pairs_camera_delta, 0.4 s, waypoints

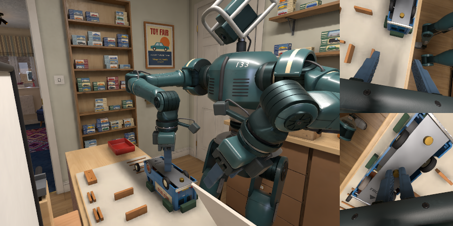R -5 169 611, 2 98 20, -7 21 -98, 12. L 112 138 417, -30 71 64, 84 -12 53, 60. Base. Camera 390, -2 -98 -21

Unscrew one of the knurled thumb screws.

R: position x=+0 y=+1 z=+0 rotation rx=-0.6 ry=-50.9 rz=-10.9 grip=-11 | L: position x=+0 y=+0 z=+0 rotation rx=-0.2 ry=+0.0 rz=-0.1 | base forward=+0 left=+0 turn_left=+0.0
